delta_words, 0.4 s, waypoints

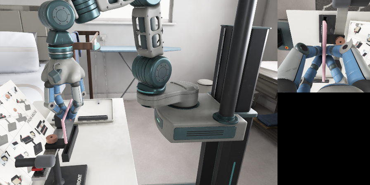R -199 263 532, 1 100 0, -81 0 59, 11, tips 0 -14 157, 16 0 157, 0 16 157, -15 0 157. Base. Camera 533, 1 35 94, 100 -2 0

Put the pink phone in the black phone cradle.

R left 1 down 7 near 6 cw 1 close 11t500513493i483500491m502481490r516500490 B500500500
